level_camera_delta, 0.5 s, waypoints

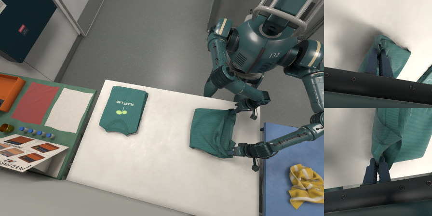R 407 983 331, -39 92 -7, -91 -40 -14, 6. L 345 975 77, -40 92 0, -92 -40 2, 6. Base. Camera 1886, -6 93 35, 100 6 0

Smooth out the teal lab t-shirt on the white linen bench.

R537539491501506497501 L536540491500505496499 B500500500
